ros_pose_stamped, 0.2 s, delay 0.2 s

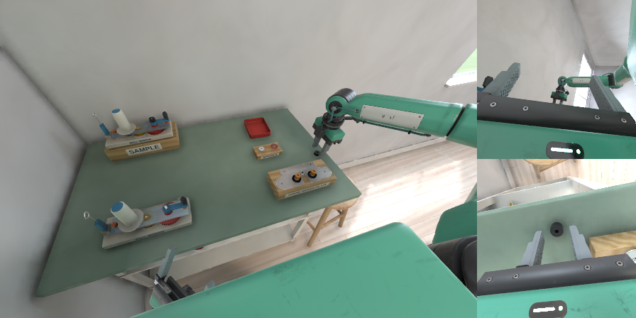R 528 -486 33, 1 0 -100, -100 0 -1, 41. L 239 54 97, 48 -52 70, -80 -59 11, 110. Base. Head -17 48. Camera 127 -25 548, 64 -19 -74, -29 -96 0
right_pose: {position: {x: 0.5276, y: -0.4864, z: 0.0329}, orientation: {x: -0.706, y: 0.709, z: -0.003, w: 0.003}}
right_gripper: {position: 0.0409}
left_pose: {position: {x: 0.2389, y: 0.0540, z: 0.0968}, orientation: {x: 0.363, y: -0.128, z: 0.815, w: 0.433}}
left_gripper: {position: 0.1100}
base: {forward: 0.0000, left: 0.0000, turn_left: 0.000}
head: {pan: -0.296, tilt: 0.838}

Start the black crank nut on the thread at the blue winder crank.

right_pose: {position: {x: 0.5275, y: -0.4873, z: 0.0152}, orientation: {x: -0.706, y: 0.709, z: -0.004, w: 0.003}}
left_pose: {position: {x: 0.2387, y: 0.0542, z: 0.0969}, orientation: {x: 0.363, y: -0.128, z: 0.815, w: 0.433}}
base: {forward: 0.0000, left: -0.0001, turn_left: 0.000}
head: {pan: -0.293, tilt: 0.839}
